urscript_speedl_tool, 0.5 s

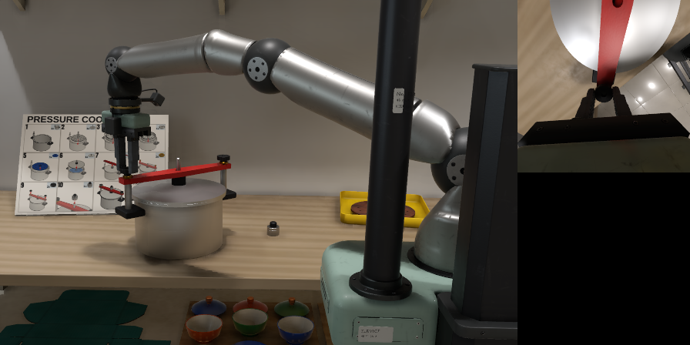R -287 285 1229, 0 100 0, 79 0 -61, 30. Base. Camera 498, 0 23 97, 100 -2 0

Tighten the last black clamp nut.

speedl(in_tool([0.000, 0.000, 0.001, 0.00, 0.00, 1.46]), a=5)
rq_move(207)
set_base([0.000, 0.000, 0.000])
